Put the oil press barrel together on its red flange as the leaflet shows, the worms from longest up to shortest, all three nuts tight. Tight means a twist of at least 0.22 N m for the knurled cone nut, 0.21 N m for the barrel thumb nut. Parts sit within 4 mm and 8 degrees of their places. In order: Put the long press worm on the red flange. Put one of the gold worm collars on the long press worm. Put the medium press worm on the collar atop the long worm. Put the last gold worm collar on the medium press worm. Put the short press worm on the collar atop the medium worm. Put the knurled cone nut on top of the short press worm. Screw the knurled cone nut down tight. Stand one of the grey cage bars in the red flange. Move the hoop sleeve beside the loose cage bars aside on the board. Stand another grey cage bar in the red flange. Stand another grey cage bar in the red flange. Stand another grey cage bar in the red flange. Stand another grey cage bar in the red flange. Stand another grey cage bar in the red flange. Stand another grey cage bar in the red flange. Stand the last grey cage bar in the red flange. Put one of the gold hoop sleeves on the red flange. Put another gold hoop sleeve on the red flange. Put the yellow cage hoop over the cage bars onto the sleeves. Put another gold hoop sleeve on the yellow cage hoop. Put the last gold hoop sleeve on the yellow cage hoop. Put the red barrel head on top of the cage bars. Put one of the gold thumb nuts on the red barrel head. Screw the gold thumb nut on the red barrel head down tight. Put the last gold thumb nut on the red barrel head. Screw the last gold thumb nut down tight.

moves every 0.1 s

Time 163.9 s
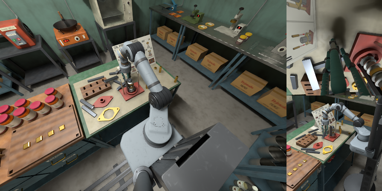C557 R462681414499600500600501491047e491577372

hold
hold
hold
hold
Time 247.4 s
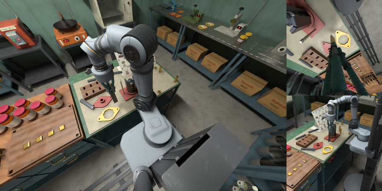C557 R451630345498600499559501420020e501538318

R545493529500502499500
R544494529500503499500
R537496526500503499500
R530497521500502499500
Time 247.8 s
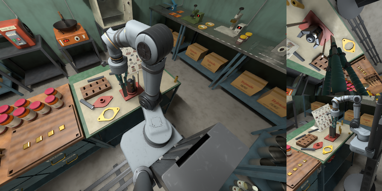C557 R469628357498600499557500417020e511538319

R524500518
R520502516
R517504516
R516504515
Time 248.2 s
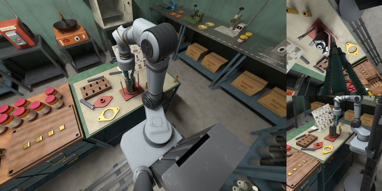C557 R477629364499600499556500417020e514538321

R514504513
R511503511
R506501506
R502499502
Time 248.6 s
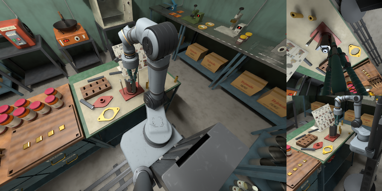C557 R483631370499600499556500417020e515539324

hold
hold
hold
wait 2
R499499501
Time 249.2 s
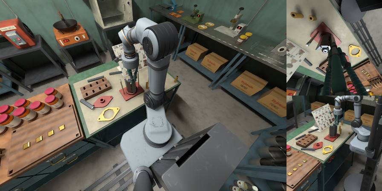C557 R483631370499600499556500417020e515539324

R498500503501500501500
R498501504502500501500
R499502504502501501500
R498502503
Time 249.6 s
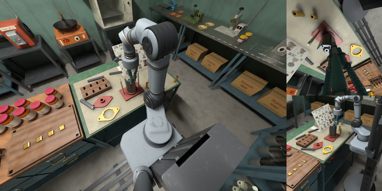C557 R482632372498600501555502417020e515539324

R498503502501500501500
R499504502
R500504501
R500504500
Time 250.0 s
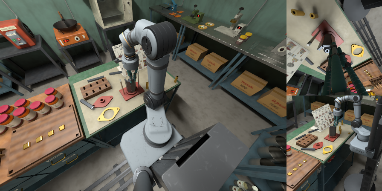C557 R481635372497600502556503417020e514539325

R500504500
R500504500
R500504500
R500504500
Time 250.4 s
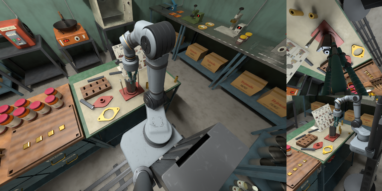C557 R481637372497600502556503417020e513539326

R500504500
R500504500
R500503500
R500503500
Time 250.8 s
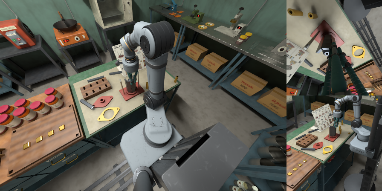C557 R481639372497600502556503417020e513539327

R500503500
R500499500
hold
hold
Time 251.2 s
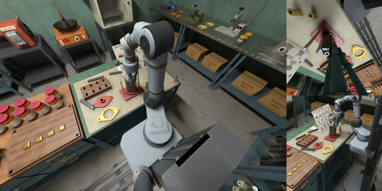C557 R481639372497600502556503417020e513539327

hold
hold
hold
R500500500500500500514
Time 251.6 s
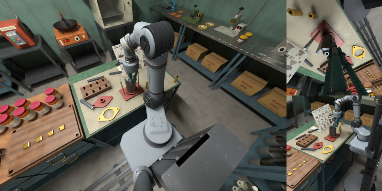C557 R481639372497600502556503417020e513539327

R500500500500500500507
hold
hold
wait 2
R500499500
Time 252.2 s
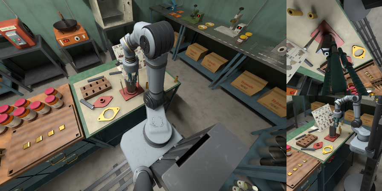C557 R481639372497600502556503417027e513539327

R499494501
R499487502
R499480498
R500474491500499500505
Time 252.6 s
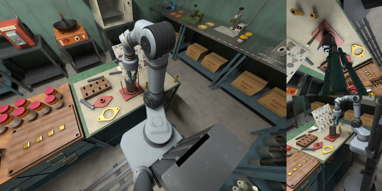C557 R481634372497600502556503417027e514539325

R497485476500494500500
R493504461500488499508
R477516461499484499500
R460519472499483499504
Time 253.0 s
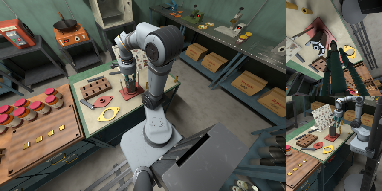C557 R476633359497600502568504426036e516538317

R449519483499484499500
R445518489499485499503
R444517491500486500500
R444517492500486501504
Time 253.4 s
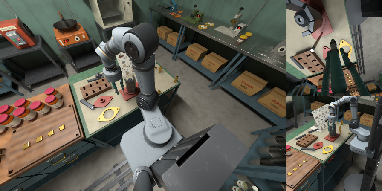C557 R454641353499600501583501444042e498539323

R444516492500486501500
R444516492500486501504
R444516492500486501500
R444516493500486501503
